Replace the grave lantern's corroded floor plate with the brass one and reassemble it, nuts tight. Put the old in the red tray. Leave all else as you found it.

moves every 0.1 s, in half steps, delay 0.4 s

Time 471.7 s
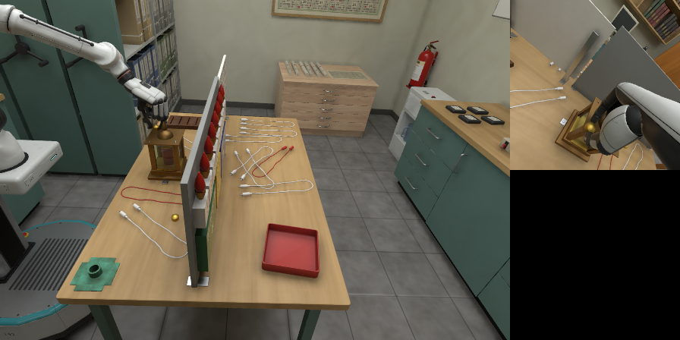C535 R404639523501600491600498500011t521542677i522588679m509562606r486557594l470556584e276542497

Rm500500496r500500496
Rm500500496r500501496l500501497
Rm500500496r500501496l500501497
hold
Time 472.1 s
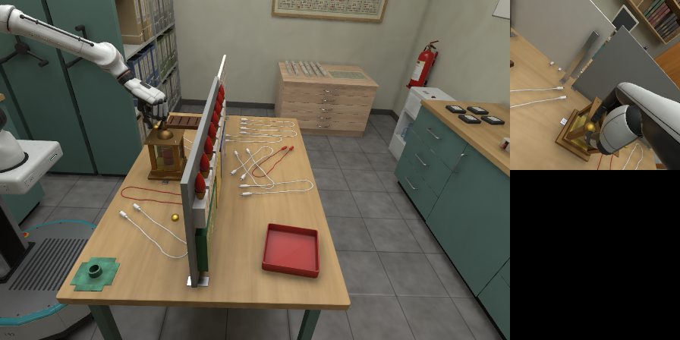C535 R404640523501600491600499500009t522544676i522587678m509562600r486557589l470556580e276542497

Rm500500496r499501496l500501497
Rm500500496
hold
Rm500501497r500502499l500501499
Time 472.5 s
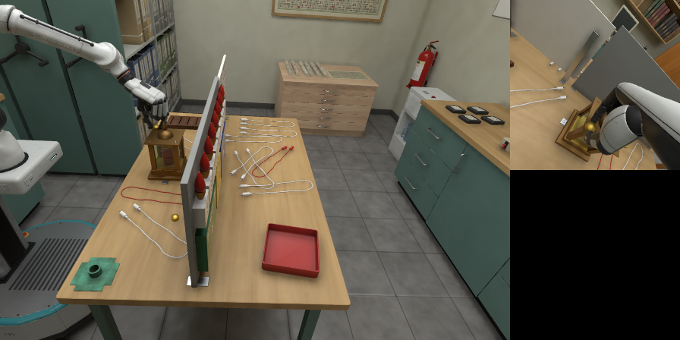C535 R404639523501600491600499500009t522544677i522587678m509562595r486558584l470558575e276542497

hold
hold
Rm500501499r499502499
hold
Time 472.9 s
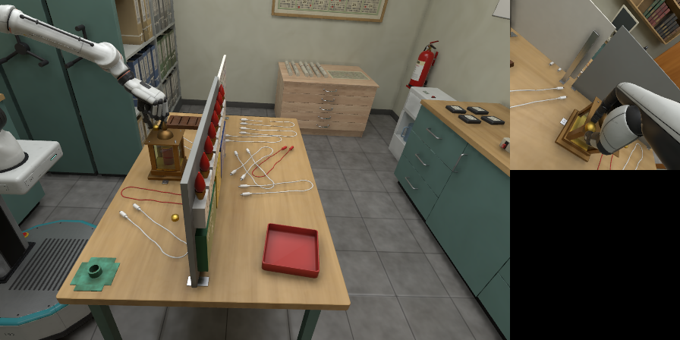C535 R404639523501600491600499500009t522544677i522587678m509562590r486559581l469559573e276542497

hold
Rt501509498m500500501r500499501l500500501
Rt500499500i500501500m500499503r500499502l500499502
Rt499495500i500505500m500499504r500499503l501499503
Rt494496500i505504500m500499504r500499503l501499503
Rt488501500i512500500m500500503r500499503
Rt483506500i516494500m500500503r500500503l501500502
Rt486509500i514491500l501500502
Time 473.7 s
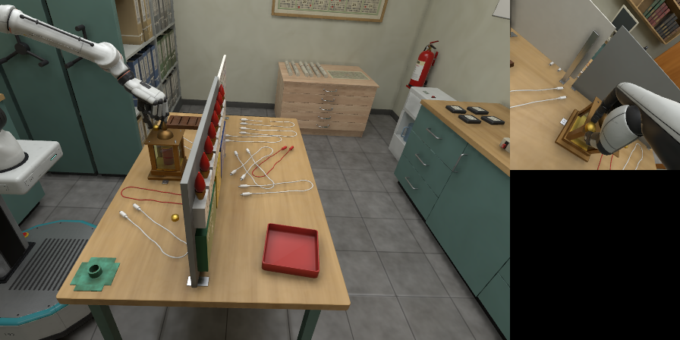C535 R404639523501600491600499500012t522543677i522588678m509563590r486560581l468559574e276542497

Rt494509499i506491499m500500502r500500502
Rt503511499i498490498m500500502
Rt509511499i494489497l500500501
Rt510507500i494492498r500500501
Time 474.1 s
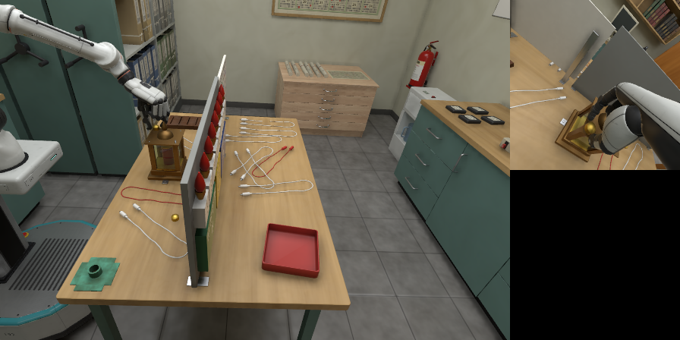C535 R404639523501600491600498500010t506543677i537587678m509563595r486559585l469558577e276542497

Rm500500501
Rt510506499i495494497r500500501l501500501
Rt511506499i494494497
Rt512506498i493494497
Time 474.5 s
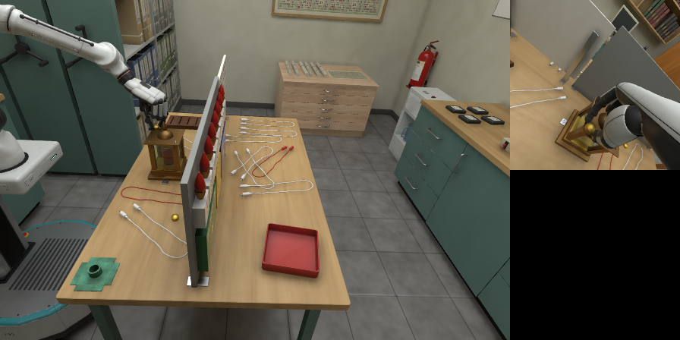C535 R404639523501600491600499500000t505552676i538579677m509563597r486559587l469558578e276542497

Rt513507498i493493497
Rt513508497i493492496m500500501
Rt513509497i494491496
Rt511510497i495490497r500500501
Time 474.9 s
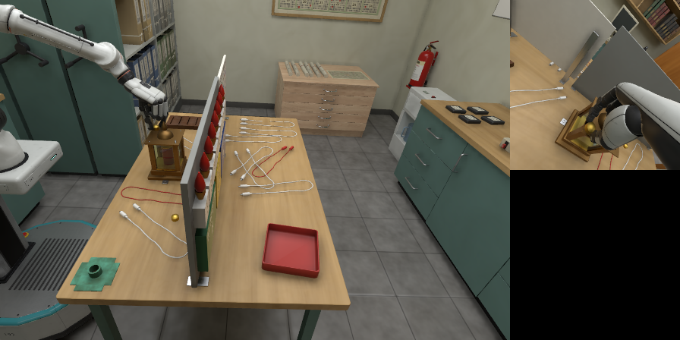C535 R404639523501600491600499500003t508549677i534582678m509563598r486559588l469558579e276542497

Rt505499500i496501500
Rt503497500i498503500
Rt502495500i500505500
Rt498497500i503503500
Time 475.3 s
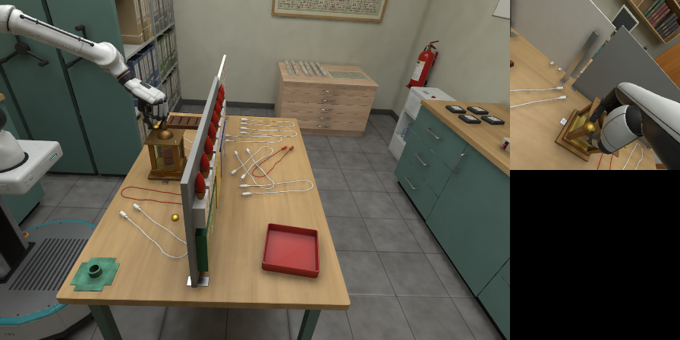C535 R404639523501600491600499500009t518544677i525586678m509563598r486559588l469558579e276542497

Rt491500500i509501500
Rt484505500i514495500
Rt484509500i515492500
Rt490509499i509491499
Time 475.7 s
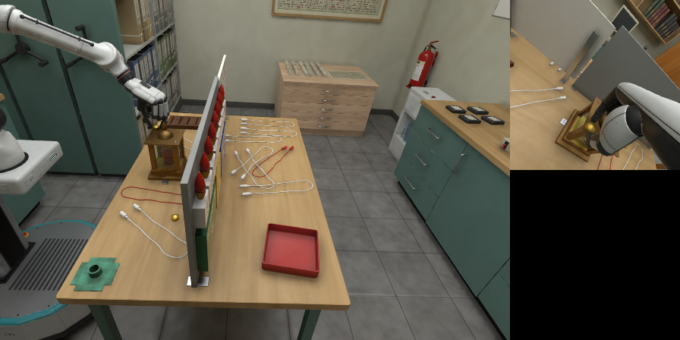C535 R404639523501600491600499500015t521540677i523590678m509563599r486559589l469558580e276542497

Rt500510499i502491498
Rt507511499i495489497
Rt509511499i494489497
Rt510506500i495493498
